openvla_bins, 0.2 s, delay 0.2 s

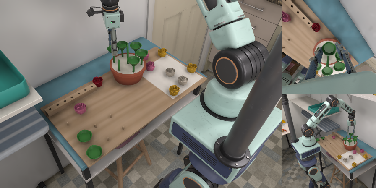R -126 -211 1076, -3 69 72, -26 -70 66, 52. Base. Camera 1586, 3 -70 -72

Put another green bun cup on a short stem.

128 132 132 128 128 128 85 128 128 128
